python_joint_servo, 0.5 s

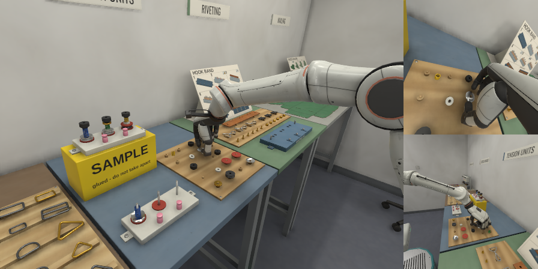R joints 28 26 84 -30 42 20, 689 -357 2, 0 0 -100, 68 -73 0, 24, tips 24 35 155, 24 99 157, 9 62 105, -14 57 94, -30 55 85. Torso joints 334. Camera 369 363 441, 37 -83 -42, -90 -43 5
arm.servo_j([0.485, 0.452, 1.466, -0.525, 0.736, 0.354])
arm.gripper.move(0.024)
arm.move_thumb(0.024, 0.035, 0.155)
arm.move_index(0.024, 0.099, 0.157)
arm.move_middle(0.009, 0.062, 0.105)
arm.move_ring(-0.014, 0.057, 0.094)
arm.move_little(-0.030, 0.055, 0.085)
torso.move(0.334)

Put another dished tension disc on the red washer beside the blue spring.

arm.gripper.move(0.014)
arm.move_thumb(0.024, 0.041, 0.155)
arm.move_index(0.025, 0.090, 0.157)
arm.move_little(-0.030, 0.056, 0.084)
